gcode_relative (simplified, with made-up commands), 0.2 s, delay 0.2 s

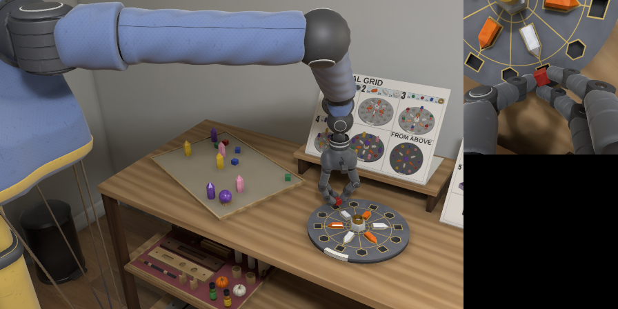R 768 -517 55, -1 -1 -100, -65 76 0, 6, tips 0 -18 176, 15 17 178, -15 4 177. Base. Camera -411 -1238 981, 62 62 -48, 68 -73 -7

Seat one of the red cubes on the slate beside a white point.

G91 G1 X0.0 Y0.0 Z0.0 A0.0 B0.0 C0.0 S0.0
